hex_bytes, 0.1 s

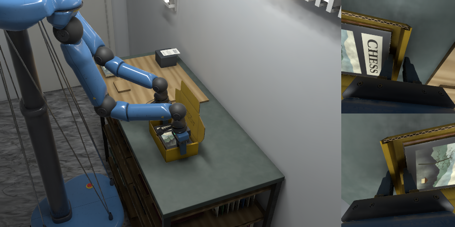R 61 1140 1275, 10 99 3, -36 1 93, 27. L -24 1141 1491, 9 100 4, -37 -1 93, 27. Base. Camera 1189, 0 59 81, 100 -1 0

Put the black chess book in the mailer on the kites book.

7FF7FD808800800800B108047FD807800800800B10800800800
